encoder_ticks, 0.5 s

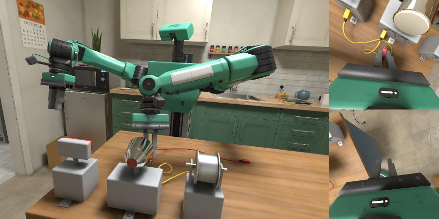R joints 120 50 -115 97 -82 75 -136, 653 -305 167, 25 1 -97, 1 -100 0, 22. L joints 107 20 -112 93 -100 77 -78, 673 90 75, 37 19 -91, 46 -89 0, 12. Torso joints 564. Base. Camera 1087 255 332, -92 -29 -25, -31 95 6
3409,2612,737,3157,1115,2900,503,22,3263,2281,771,3111,907,2924,1156,12,564,0,0,2048

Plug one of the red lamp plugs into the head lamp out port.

3409,2613,737,3158,1115,2899,503,22,3226,2235,773,3041,885,2831,973,0,565,0,0,2048
